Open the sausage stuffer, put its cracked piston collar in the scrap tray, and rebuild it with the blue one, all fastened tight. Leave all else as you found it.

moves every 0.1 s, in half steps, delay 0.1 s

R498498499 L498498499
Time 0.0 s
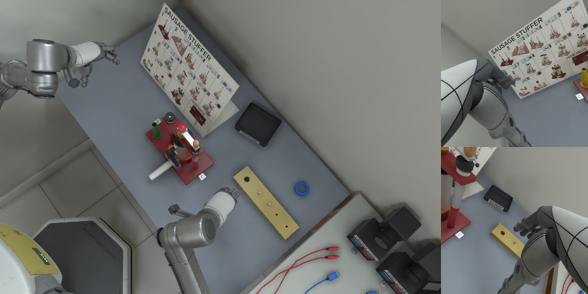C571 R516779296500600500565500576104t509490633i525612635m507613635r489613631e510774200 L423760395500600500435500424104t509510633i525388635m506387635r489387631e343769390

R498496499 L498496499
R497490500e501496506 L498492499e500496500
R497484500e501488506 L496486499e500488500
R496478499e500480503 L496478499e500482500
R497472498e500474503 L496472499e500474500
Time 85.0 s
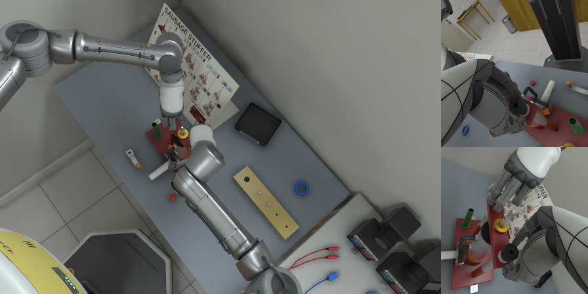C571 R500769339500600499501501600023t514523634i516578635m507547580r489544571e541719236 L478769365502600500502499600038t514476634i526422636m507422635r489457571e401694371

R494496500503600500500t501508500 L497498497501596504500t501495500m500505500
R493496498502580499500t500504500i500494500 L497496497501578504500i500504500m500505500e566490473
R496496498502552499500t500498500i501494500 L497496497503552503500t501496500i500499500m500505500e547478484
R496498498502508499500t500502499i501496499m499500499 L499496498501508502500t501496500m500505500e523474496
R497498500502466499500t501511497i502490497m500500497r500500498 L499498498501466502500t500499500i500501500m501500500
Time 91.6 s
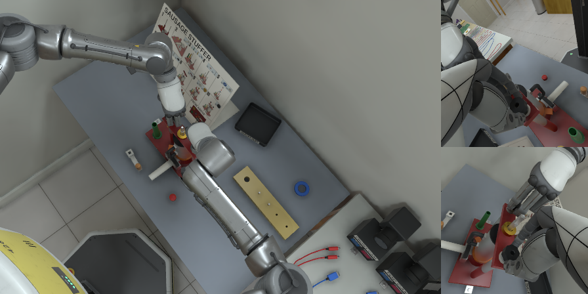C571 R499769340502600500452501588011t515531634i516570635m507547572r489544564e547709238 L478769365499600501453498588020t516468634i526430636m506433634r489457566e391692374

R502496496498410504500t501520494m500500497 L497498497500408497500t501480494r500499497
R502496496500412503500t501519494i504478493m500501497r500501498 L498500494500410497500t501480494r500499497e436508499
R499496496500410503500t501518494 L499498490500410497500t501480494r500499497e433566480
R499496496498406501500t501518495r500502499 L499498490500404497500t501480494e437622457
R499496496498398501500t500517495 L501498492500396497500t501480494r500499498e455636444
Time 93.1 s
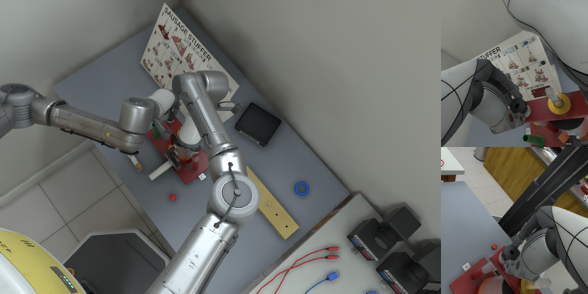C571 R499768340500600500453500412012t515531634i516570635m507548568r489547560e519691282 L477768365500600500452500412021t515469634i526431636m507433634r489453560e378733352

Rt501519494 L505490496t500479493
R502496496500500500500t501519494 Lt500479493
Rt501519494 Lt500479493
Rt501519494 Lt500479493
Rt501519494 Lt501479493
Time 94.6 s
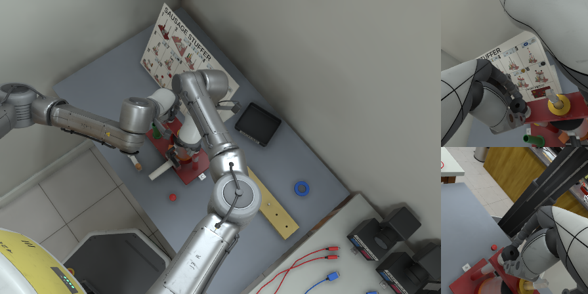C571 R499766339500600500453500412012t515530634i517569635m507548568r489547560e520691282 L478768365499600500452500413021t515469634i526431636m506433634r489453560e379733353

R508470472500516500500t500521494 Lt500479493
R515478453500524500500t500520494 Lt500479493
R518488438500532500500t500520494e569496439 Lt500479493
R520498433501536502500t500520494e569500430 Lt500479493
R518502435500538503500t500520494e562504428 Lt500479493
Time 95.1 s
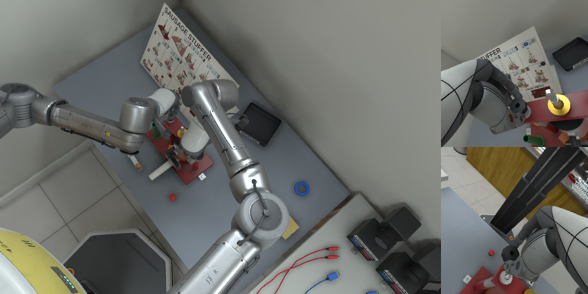C571 R501761330501600500436501423012t515530634i517569635m507548568r489547560e532688273 L478768365499600500452500413021t515469634i526431636m506433634r489453560e379733353

R516506439498538501500t500520494 L503488497t500479493e505492506
R515512443498538501500t500520494 L503474497t500479493e506488510
R513522450500538503500t500520494 L493466498t500479493e499486511
R510530460500536503500t500520494 L474470501500502500500t499483495i498510497m500505499
R507538471500536500500t500520494 L451478505500506500500t498486496i499509497m501503499
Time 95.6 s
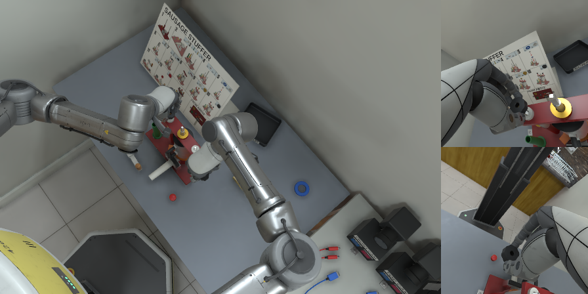C571 R505765315500600500414500449012t515530634i517569635m507548568r489547560e547689253 L477763365500600500451500413020t516468634i526430636m506433635r489453560e379731354

R503546479500536500500t500520494 L427488510500512500500t498487496
R500554484500536500500t500520494 L411504513499516498500t498486496
R499560490500538500500t500520494 L404522514500518500500t498486496i498509497m500504499
R499564493500538500500t500520494 L413544511500518500500t499483495i498510497m499506498
R500566494503536500500t500520494e496536474 L431568509500518500500t499481494i498512497m499507498e412486483
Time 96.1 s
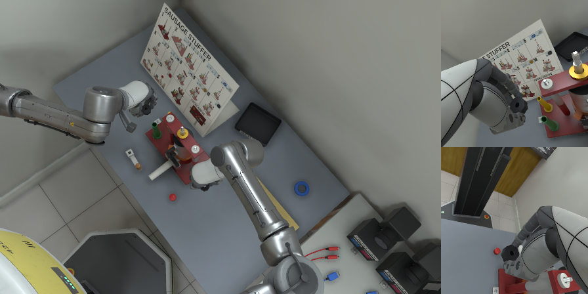C571 R506779311500600499402500481012t515530634i517569635m507548568r489547560e550698242 L457764368500600501440501420021t516468634i526430636m507432635r489453560e356727355

R502566496503536500500t500520494 L447586506500518500500t499480493i498512496m499507497
R502566496503536500500t500520494 L457594505500518500500t499480493
R502566496502538499500t500520494 L461596504500516500500t499480493
R500566494502538499500t500520494 L463596503500516500500t499480494
R499566493502536499500t500520494 L462598501500516500500t499481494
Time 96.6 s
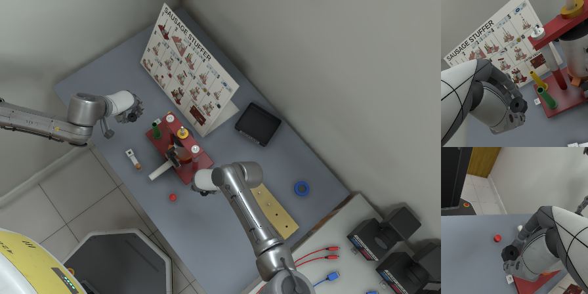C571 R507797311500600499401500515012t515530634i517569635m507548568r489547560e549708234 L444788370500600500428500430020t516468633i526430635m506433635r489453560e338727348

R499566493502536499500t500520494e486536478 L462598501500516500500t499481494e482510479
R500566494503538500500t500520494e486536480 L463596503500518500500t499480494
R502566496503538500500t500520494 L463596506500518500500t499480494
R500566494502536499500t500520494 L464592504500516497500t499480494
R500564494502534499500t500520494 L469580503500514497500t499480494
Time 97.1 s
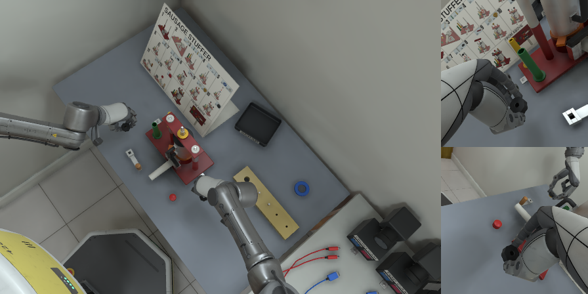C571 R507815310500600499412500548012t515530634i517569635m507548568r489547560e545718228 L434814371499600500418499443020t516468634i526430635m506433635r489453560e333730342

R499560496502528499500t500520494 L479566500500510500500t499480494
R499554496502516499500t500520494 L489552499t499480494
R499542498502508499500t500520494 L496538498t499480494
R502528499t500520494 L499524498t498487496i498509498m501503499
R499514498t500510497i502489497 L502512499t499493498i499505499m500502499
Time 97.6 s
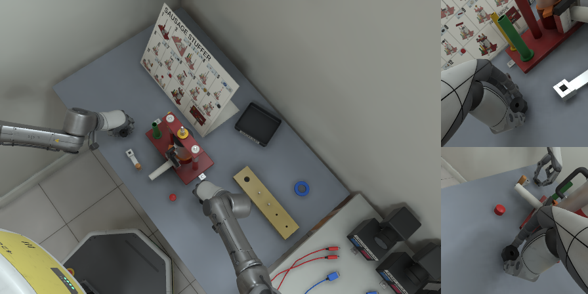C571 R507829309500600499422500563012t515530634i517569635m507548568r489547560e539727226 L430830372500600500415500448020t516468634i526430635m506433635r489453560e334736337

Rt500501500i500499500 L500504497t500499500i500501500m500501500
Rt500499500i500501500 Lt500499500i500499500m499500500
Lt500500499m500499500
Rt500499500i500501500 Lt500500499i500499500m500499500
Lt500501500i500499500m500498500
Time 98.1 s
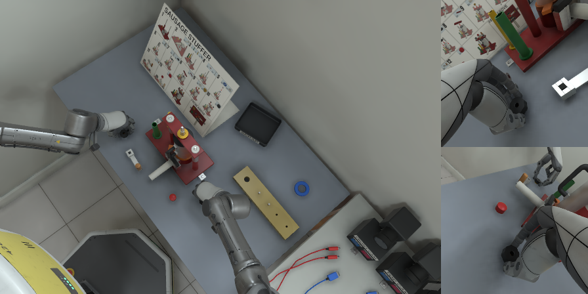C571 R507831309500600500422500563015t515528634i517571635m507548568r489547560e538729226 L430831372500600500415500448024t515470634i526429636m506432635r489453560e335737336

Rt499495500i500505500m500500501 Lt499504500i500494500m500494500
Ri500506500m500499506r500498505 Lt499507500i500491499m500492500r500502505
Ri500505500r500497507 Lt499506500i500491500r500501505
Rt500499500m500500506r500497507 Lt500503500i500493500m500496500r500501506
Rm500500506r500499506 Li499496500r500501506
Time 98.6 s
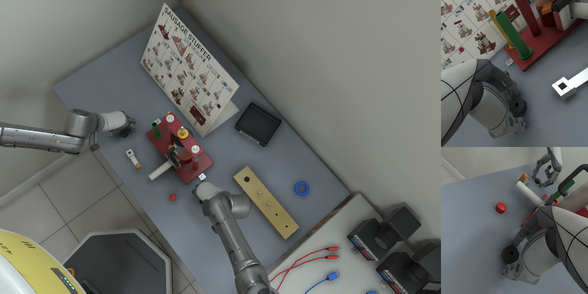C571 R507831309500600500422500562023t514523634i516577635m507547573r489544566e538729226 L430831372500600500415500448038t514476634i526421635m506424635r489454565e335737336

R500496497m500500506 L500496500m501498500
R500494497r500500503 L500494500i499499500r500502504
R499492498 L500492497i500503500
R499494498 Li501505500m500501500
L499496498
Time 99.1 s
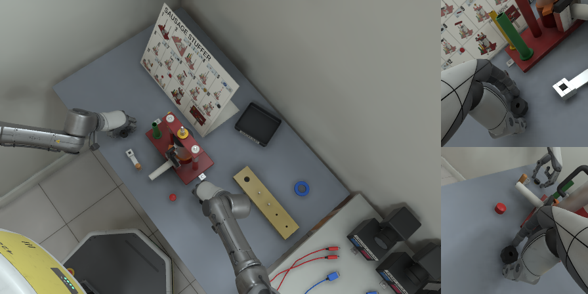C571 R507830309500600500422500562023t514524634i517578635m507547580r489543571e539728226 L430830372500600500415500448040t514477634i525419635m507422635r489457571e335737337

hold
hold
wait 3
R500496500
hold
hold
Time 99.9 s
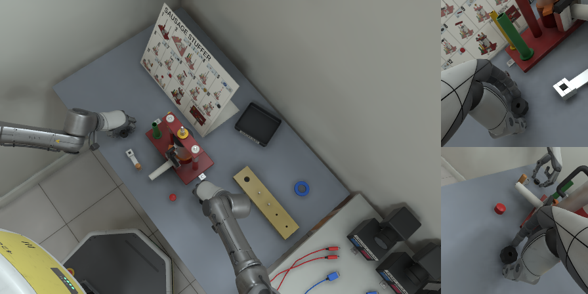C571 R507829310500600500422500562023t514524634i517578635m507547580r489543571e539728226 L430830372500600500415500448038t514477634i526422635m507423635r489457571e335737337

hold
R499484498 L499484498
R499468498t501502500i500499500 L499466498
R503450500501510504500t501505500i500496500 L500442497
R504438502501520510500t501505500e524474479 L502422496t500503500i500497500m500496500e480456532
R505440503499528514500t501505500i500495500 L506406495500498500500t499506500i500493500m500493500e480448538
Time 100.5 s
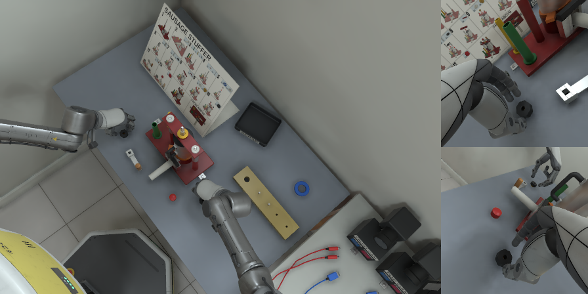C571 R507824310499600500424499565020t514525634i517577635m507547580r489543571e541725223 L430823372500600500415500448038t514477634i526422635m507423635r489457571e332733339

R508446506499532514500t501504500i500495500 L509396495500496500500t499507500m500493500e483444538
R506452508499532514500t501504500i500495500 L509394495e486442539
R505452506499534514500t501504500i500495500 L509392495500498500500e489442536
R507454505499534517500t501504500i500495500 L507394496500498500500e493442535
R507452505500534516500t501504500i500495500 L507392496500496500500e494442534
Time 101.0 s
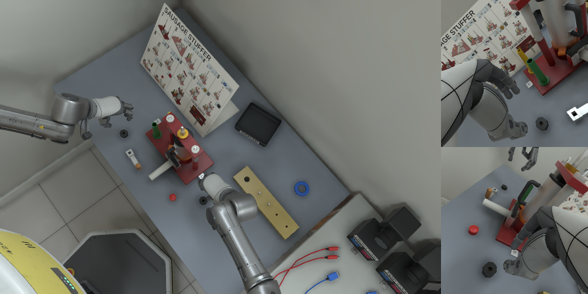C571 R508809312487599501445492583010t516532634i517569635m507547580r489543571e545722215 L432797371500600500416500446052t513484634i526416635m507415635r489457571e327719348

R507454505499534514500t500504500i500495500 L509392495e497440534
R505454506499534514500t501504500i501495500 L510394494498498501500
R505454506500534516500t501504500i501495500 L513394494498496501500
R507454505500534516500t501504500i501495500 L519396492
R507454505499534514500t500504500i500495500 L535402486500496500500
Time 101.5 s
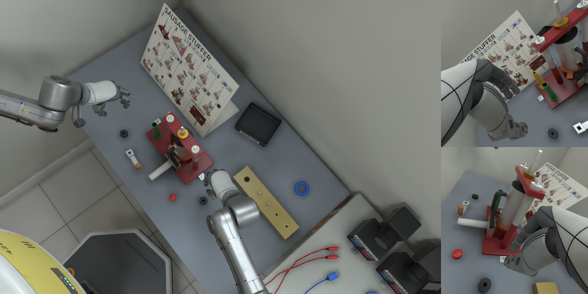C571 R510797314474596506475488596000t517538634i518562636m507547580r489543571e544725205 L434769370500600500418500443053t513484634i526416635m507415635r489457571e326703356

R507454505499534514500t500504500i500495500 L554414480500496500500
R507454505499534514500t500504500 L574436473500496500500e583510539
R507454505500534516500t501504500 L591456468500496500500
R505454506500534516500t500503499i501495498 L598476464
R504454505499534514500t501508497i502490497m500500498r500500498 L601490464500498500500
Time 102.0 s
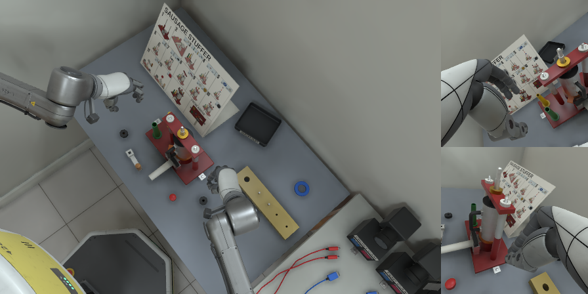C571 R511784317464592514508488599000t517543635i518557636m507547580r489543571e538733197 L450749365500600500420500440053t513484634i526416635m507415635r489457571e342702365

R504452505499532514500t500504498i501494498m500500496r500500497 L599498463500496500500
R504452505499532514500r500500497 L598502464
R504454505499534514500m500500497r500500497 L595516464502498499500e611532495
R502454506499534514500t501504499i500499500r500501498 L589532466502498499500
R502454506499534514500t501505499m500499500r500501500 L569546473502496499500
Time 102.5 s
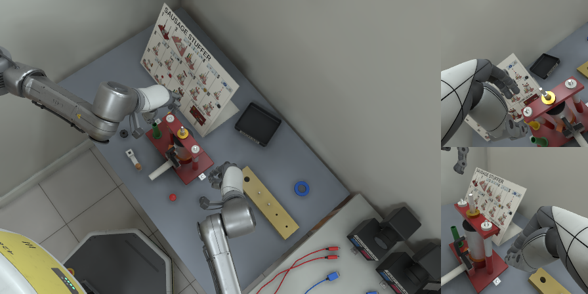C571 R513772319458587526540492591000t517541635i518553635m507547576r489543568e530740194 L477750356500600500422500438053t513484634i526416635m507415635r489457571e373713367

R504454505499532514500m500500501r500500501 L547556481
R501460504499528511500t501506498i501497499 L523552491
R498468504499522508500m500500499r500500499 L506538498
R498482501500512506500 L497520500
Rt501504499i500499499
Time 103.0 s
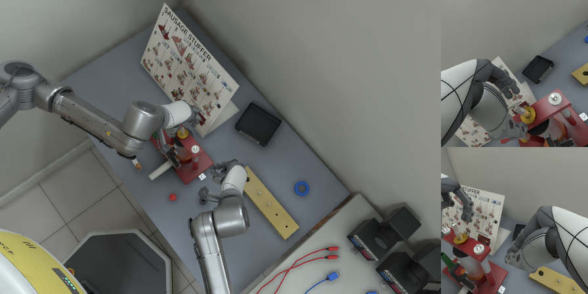C571 R514761321456582537564499577000t517542634i519554635m507547576r489544568e523747197 L489762352500600500423500436053t513484634i526416635m507415635r489457571e384721361

R499498498t501504499m500500501
Rt501503499r500500501
Ri500501500m500500502
Rr500500502
R497498500i500501500r500500501 L494498500
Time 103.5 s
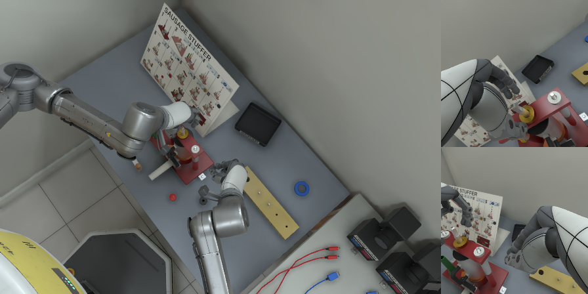C571 R514760321456582537565500576000t517541635i519553635m507547576r489544568e523747197 L489763352500600501423500436053t513484634i526416635m507415635r489457571e384722361

R496498501
hold
hold
Rm500500499r500500499
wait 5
Rt501503498
hold
Rt501504499
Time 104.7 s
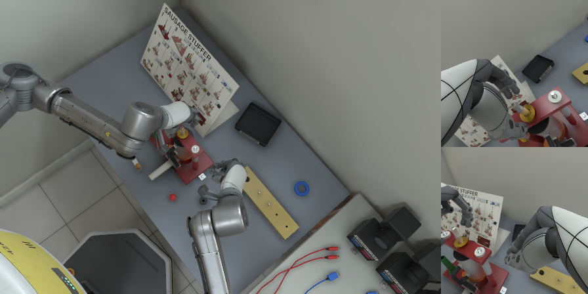C571 R514760321456582537565500576000t517541634i519553635m507547576r489544567e522747198 L488763352500600501423500436053t513484634i526416635m507415635r489457571e383722361

Rt501505499i501501500m500500499r500500499 L497502500
L497516500
Ri500501500m500500498r500500499 L497530500
Rr500500499 L499540498e498512491
L500544500
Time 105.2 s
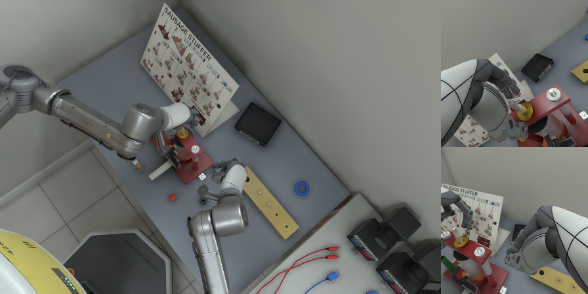C571 R514760321456582537565500576000t517541634i519553635m507547574r489544566e522747198 L488768352500600500423500436053t513484634i526416635m507415635r489457571e382724360

L499540498
Rt501504498 L499532498
L497516500
L497504500500500500500
Rt501504499i501502500
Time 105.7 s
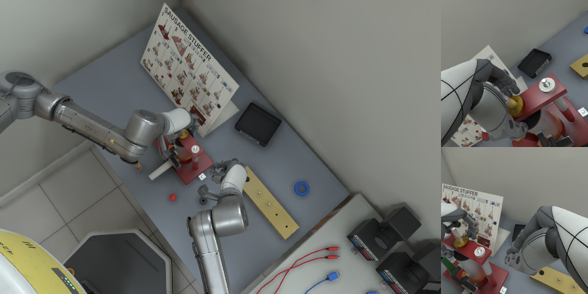C571 R514760321456582537565500576000t517540634i519553635m507547574r489544566e522747198 L488776352500600500423500437053t513484634i526416635m507415635r489457571e382727358

L499498498t500497500i500502500m500502500
Rt501504499i500502500 Lt501495500i500505500m500505500
hold
Lt501496500i500504500m500505500
Ri500502500 Lt501497500i500504500m500505500
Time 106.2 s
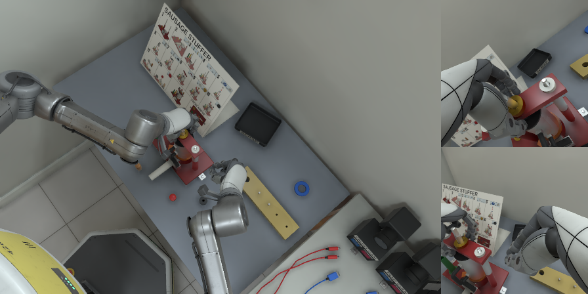C571 R514760321456582537565500576000t517540634i519553635m507547574r489544566e522747198 L488776352500600500423500436044t514480634i526420635m507420635r489457571e382727358

Ri500502500 Lt500497500i500504500
Rt501503499i500502500 Lt500497500i500504500m500504500
Ri500502500 Lt500497500i500504500m500505500
Ri500502500 Lt500501500i499499500m499500500
Lt501489498i499504499m499504498r500499499
Lt502478495i499509498m499509497r500500497
